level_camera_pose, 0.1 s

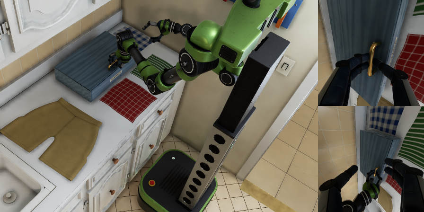R 132 1246 1567, -71 67 21, 65 74 -19, 61, tips 0 -39 146, 12 39 147, -12 39 147. L -53 1396 1448, -45 84 31, 69 55 -47, 3, tips 0 11 145, 12 -9 146, -12 -10 146. Base. Camera 1539, 12 77 63, 99 -15 0
R533812642429567521565574481061t500500500i500500500m500500500 L487849612455584531569555453003t500500500i500500500m500500500 B500500500

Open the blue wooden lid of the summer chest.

R533811642429567521564574481060t500499500 L487847612455584531569555453000t500491496i500507497m500507497
